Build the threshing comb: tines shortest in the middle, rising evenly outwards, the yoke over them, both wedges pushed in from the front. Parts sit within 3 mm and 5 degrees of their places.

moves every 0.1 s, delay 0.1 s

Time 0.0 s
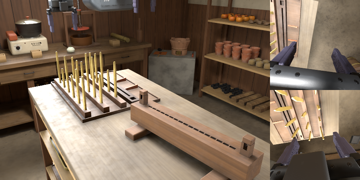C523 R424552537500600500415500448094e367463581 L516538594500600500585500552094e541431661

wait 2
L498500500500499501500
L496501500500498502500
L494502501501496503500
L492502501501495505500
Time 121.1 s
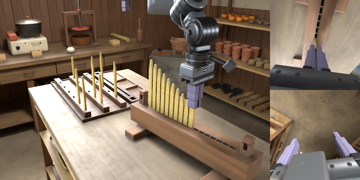C523 R486552758500600500529500596094e557463763 L547589416500600500424500435006e542484489

L500506500
hold
hold
hold
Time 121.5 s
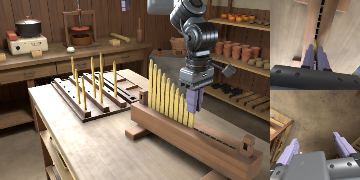C523 R486552758500600500529500596094e557463763 L547591416500600500424500435020e542485489

hold
L500498500
L500486500
L500472500
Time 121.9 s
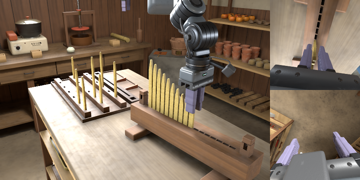C523 R486552758500600500529500596094e557463763 L547588416500600500424500435020e542483489

L497461501
L490458503
L476470507500501500500
L463485512
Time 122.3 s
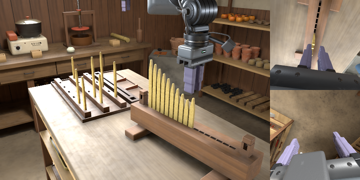C523 R486552757500600500529500596094e557463763 L541572417500600500423500436020e540471493

L454496515
L450501517501501500500
L449503519
L449503520500501500500
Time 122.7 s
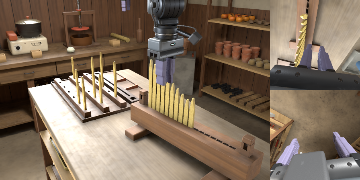C523 R486552758500600500529500596094e557463762 L520571425500600500423500437020e535466495

L450502521500502500500
L451502524
L453503526
L453503527500501501500
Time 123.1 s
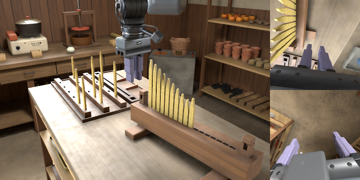C523 R486552758500600500529500596094e557463762 L498572435500600500421500438020e529463495

L454502529
L456502530500501500500
L457502533501502500500
L458502535
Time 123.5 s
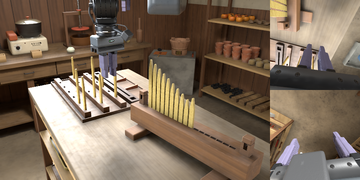C523 R486552758500600500529500596094e557463763 L477573449500600500420500440020e524463495

L459502536500501500500
L461503537
L463503539500501500500
L464503541
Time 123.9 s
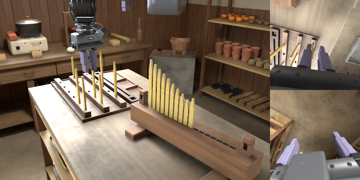C523 R486552758500600500529500596094e557463763 L458574467500600500419500441020e518465494

L466502543500501500500
L468502544501502500500
L470502545
L471503546500501500500
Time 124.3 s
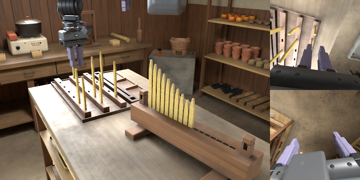C523 R486552758500600500529500596094e557463763 L445575485500600500418500443020e510470492

L474503547
L476502548500501500500
L478502550500502500500
L480503550e474522501
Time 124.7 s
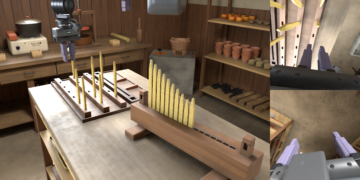C523 R486552758500600500529500596094e557463762 L432576509500600500417500445020e500480491

L484503545501501500500e476513504
L488502539e479513504
L490501536500501500500e480516504
L491501533e479501509
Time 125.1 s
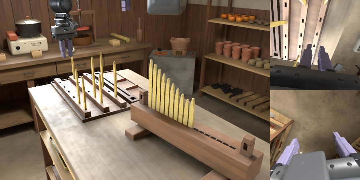C523 R486552758500600500529500596094e557463762 L428577524500600500416500445020e490487493

L492500532e478479516
L492500534500501501500e477469521
L494502541e474473525
L494502549501501500500e470479529
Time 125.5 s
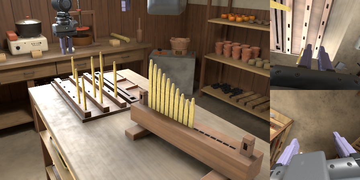C523 R486552757500600500529500596094e557463762 L424578543500600499416499446020e479476502

L495505552501502500500
L496509550
L499515537
L499519521
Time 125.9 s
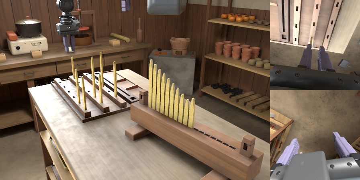C523 R486552758500600500529500596094e557463762 L423583562500600500415500448020e465471516

L499515509
hold
hold
L500500499
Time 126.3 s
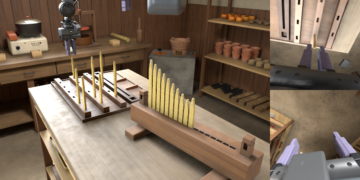C523 R486552758500600500529500596094e557463762 L422586563500600500415500447020e462472518

hold
hold
hold
L500515501
L501530501500501499493
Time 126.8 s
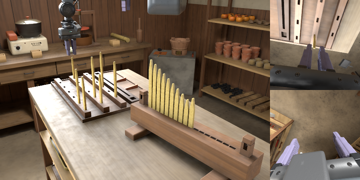C523 R486552757500600500529500596094e557463763 L423591563500600500415500448020e461473518

L502533501
L500526500
L500514500
hold
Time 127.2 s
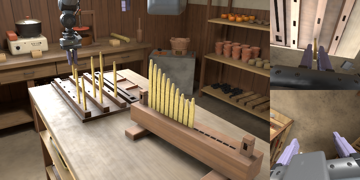C523 R486552758500600500529500596094e557463762 L423600564501600500414500448013e456479522

hold
L500500499500500500487
hold
hold
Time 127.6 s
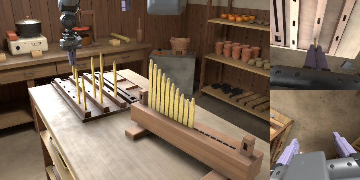C523 R486552758500600500529500596094e557463763 L423600563500600500414500448006e457479521

hold
L500498500
L500488500
L500476500
L499461499
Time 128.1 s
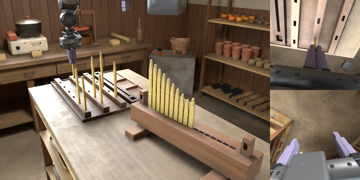C523 R486552758500600500529500596094e557463763 L423594563500600500414500448006e459476520

L499452497
L496457488500499500500
L495468477
L498479462
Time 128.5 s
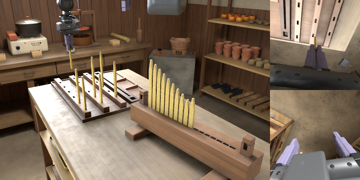C523 R486552758500600500529500596094e557463763 L421575556500600500415500448006e468469513

L504489452500499500500
L513495454
L518497460499499500500
L520498464
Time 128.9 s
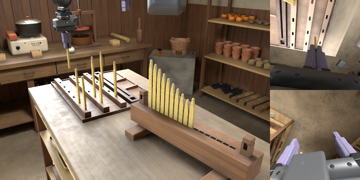C523 R486552758500600500529500596094e557463763 L427572536500600501416500446006e483476499

L519498468e529505484
L518498470499499500500e527483494
L520497465e529476498
L524497460500499499500e534475498
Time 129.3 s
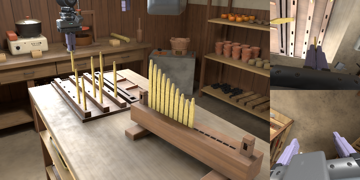C523 R486552758500600500529500596094e557463763 L435571524500600500416500446006e496473495

L527496455e536474501
L528496452500498500500e535475504
L529497452
L529498452
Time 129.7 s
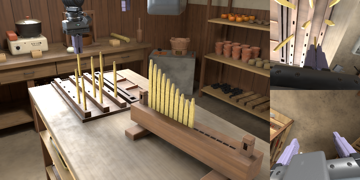C523 R486552758500600500529500596094e557463763 L447570503500600500417500444006e512462496

L528499453499499500500
L528500454
L530500454500499500500
L532500455500498500500
